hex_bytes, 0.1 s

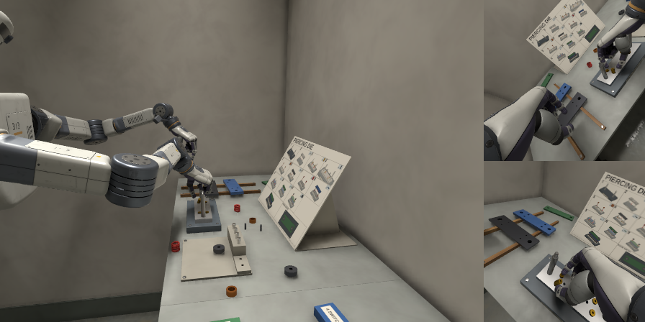R -155 357 1043, -13 95 29, 92 0 40, 12, tips 15 28 124, 15 66 125, 6 43 74, -10 40 66, -21 39 59. L -232 265 1251, 0 100 0, -98 0 18, 11, tips 15 -28 124, 15 -66 125, 6 -43 74, -10 -40 66, -21 -39 59. Base. Camera 1209, 0 22 98, 100 0 0

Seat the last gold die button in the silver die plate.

7EE80D80F8618BF79FDF5800800800800800800800800800800800800800800800800800800800800800E25800800800800800800800800800800800800800800800800800800
